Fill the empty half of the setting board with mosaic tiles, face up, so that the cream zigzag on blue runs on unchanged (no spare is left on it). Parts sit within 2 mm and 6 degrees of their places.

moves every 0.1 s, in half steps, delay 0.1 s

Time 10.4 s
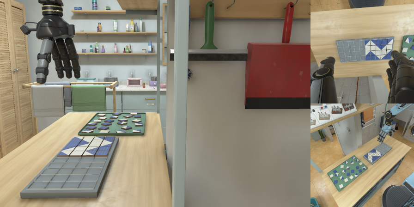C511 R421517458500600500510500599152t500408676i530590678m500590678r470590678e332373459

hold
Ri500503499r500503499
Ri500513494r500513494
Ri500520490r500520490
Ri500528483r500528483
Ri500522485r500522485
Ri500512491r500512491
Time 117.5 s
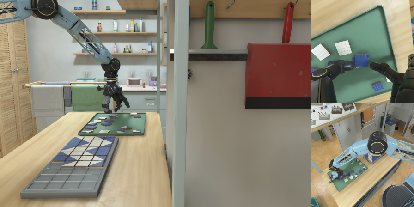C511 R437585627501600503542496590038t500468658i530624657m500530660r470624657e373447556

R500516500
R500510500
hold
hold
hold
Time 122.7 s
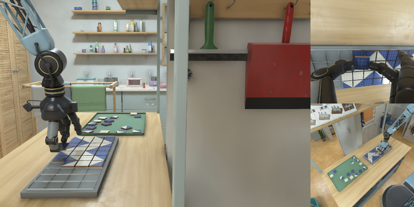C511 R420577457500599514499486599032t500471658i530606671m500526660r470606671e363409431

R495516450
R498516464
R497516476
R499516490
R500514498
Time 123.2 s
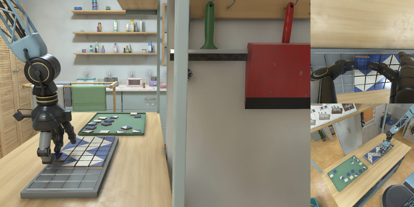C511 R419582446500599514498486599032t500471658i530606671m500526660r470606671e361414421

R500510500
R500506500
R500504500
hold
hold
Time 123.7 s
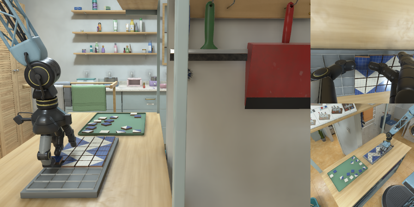C511 R419583447500599514498486599032t500471658i530606671m500526660r470606671e362415422

hold
R500508500
R502516500i500501499m500496499r500501500
R502516500500498500500r500501499
R500510500i500502499r500502499
R500504500500500500500i500502499
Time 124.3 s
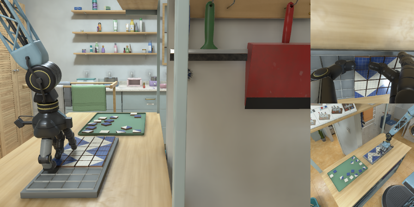C511 R419586446500599514497486599031t500471658i530606670m500526661r470606670e363417421

R500502500t500502499i500502499r500502499
Rr500501499
Ri500502499m500496498r500501499
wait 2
Rt500501500m500498499
R500500502498500500500t500501500i500499501m500500501r500499500
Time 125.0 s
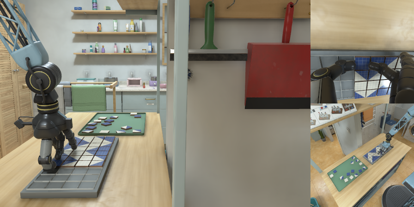C511 R419587446500599514498486599032t500471658i530610668m500526661r470609668e364418421

Rt500499500m500501500
R500500502498500500500
R500498500t500498500i500499500m500502500
R500494500t500498500i500501499m500502500r500502500
R500490500t500498500i500508494m500503500r500509495
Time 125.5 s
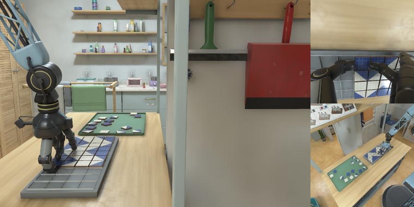C511 R419586447499599513498487599034t500470658i530608670m500528661r470608669e364417423

R500486500t500498500i500512491m500502499r500512492
R500478500i500512491r500511492
R500472504i500509493r500508493
R501468520500502500500
R504466540498506500500i500502498r500503497
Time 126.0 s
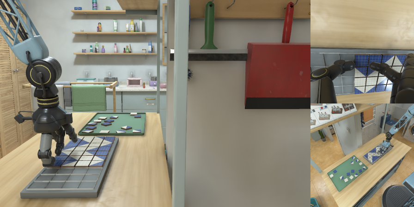C511 R419581447500599513498487599038t500468658i530623658m500530660r470622659e362412424

R508470568498510500500
R509476588498512500500i500501499
R510484604498514500500i500503497
R512488611498516500500
R513490615498518500500
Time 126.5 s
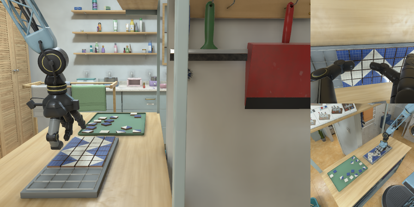C511 R421575465501599511507489599038t500468658i530622659m500530660r470624657e365406439

R513492615498518500500
R513494613498518500500
R513494615498518500500
R511496616498520502500
R511498616498520502500
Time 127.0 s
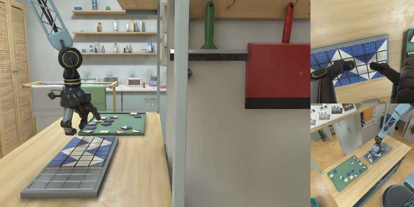C511 R425573498502600509525491596038t500468658i530622659m500530660r470624657e373403470

R511502614498520500500
R513502615498520500500
R513502615498520500500
R513502615498518500500
R511504616498518500500e496516602
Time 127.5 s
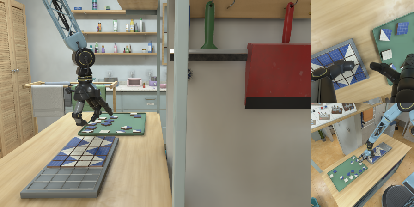C511 R429574528502600506543493590038t500468658i530622659m500530660r470624657e375406496

R513506613498518500500
R513508615498518500500
R513508613498518500500
R511510614500518500500
R510514612500516500500
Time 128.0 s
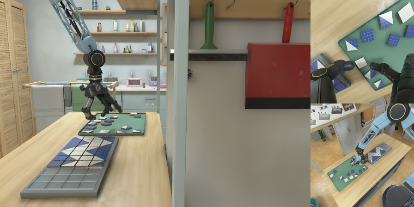C511 R432575556502600504557496582038t500468658i530622659m500530660r470624657e374411516

R510516602500514500500
R511516588500510498500
R508516570500508498500
R505516554
R504518534500502500500
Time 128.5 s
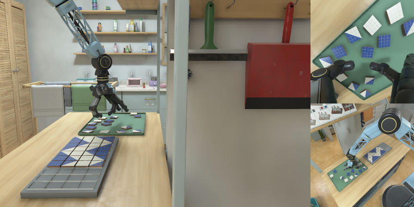C511 R434580582502600503567497574038t500468658i530622659m500530660r470624657e373423536

R503518520
R500518508
R500514502
R500510500
R500508498
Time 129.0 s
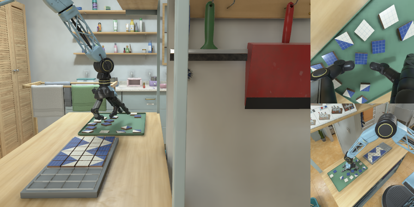C511 R435584586502600503567497574038t500468658i530622659m500530660r470624657e374427538

hold
R500502500
R500500500
hold
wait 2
R498514498
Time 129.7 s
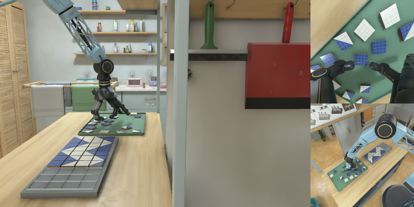C511 R435585586502600503567496574038t500468658i530622659m500530660r470624657e374427538

R496526498500502500500
R496528498
R500516500
R500510500
hold
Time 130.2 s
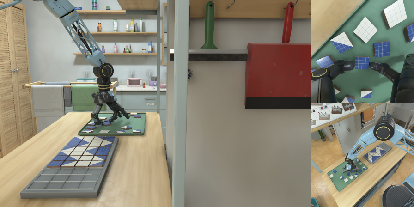C511 R435590586502600503568497574038t500468658i530622659m500530660r470624657e376431540

hold
hold
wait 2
Rt500504500i500502498m500497500
Rt500505500m500495500
Rt500505500
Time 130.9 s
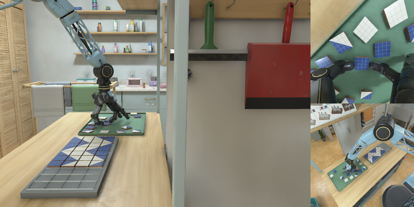C511 R434591586502600503568496574034t500470658i530622660m500528660r470624657e376431540

Rt500504500i500503497m500495500
Rt500499499m500498499
Rt500500499i500500499m500496498r500495504
Ri500497502m500496498r500493506
R500498498t500502499i500496503m500496498r500492506
R500492498i500498501m500496499r500492506
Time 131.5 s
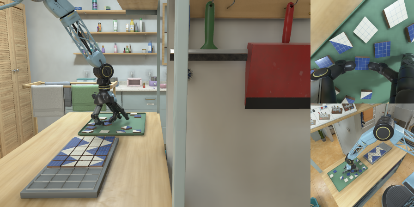C511 R434591586502600503568496574032t500471658i530614666m500526660r470618662e376431540

R500486500t500503499i500501500r500492506
R498480500r500494505
R498476500i500503498r500493504
R501470490500502500500i500499500r500494504
R505466474500504498500
